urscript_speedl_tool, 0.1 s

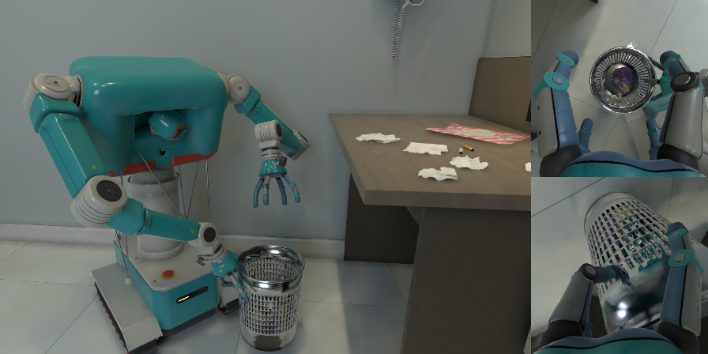R -80 640 892, 47 87 15, 83 -49 26, 0, tips 0 -8 121, 75 0 122, 0 3 122, -83 0 119. L 30 391 948, 10 90 -43, -43 -35 -83, 122, tips 0 68 123, 68 0 123, 0 -68 123, -68 0 123. Camera 898, 0 31 95, 100 0 0

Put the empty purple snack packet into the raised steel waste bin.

speedl(in_tool([0.000, -0.035, 0.063, 0.00, 0.00, 0.00]), a=5) # right
rq_move(255) # right
set_thumb([0.000, 0.000, 0.000]) # right
set_index([0.000, 0.000, 0.000]) # right
set_middle([0.000, 0.000, 0.000]) # right
set_ring([0.000, 0.000, 0.000]) # right
speedl(in_tool([0.000, 0.003, 0.002, 0.00, 0.00, 0.00]), a=5) # left
rq_move(8) # left
set_thumb([0.000, 0.000, 0.000]) # left
set_index([0.000, 0.000, 0.000]) # left
set_middle([0.000, 0.000, 0.000]) # left
set_ring([0.000, 0.000, 0.000]) # left
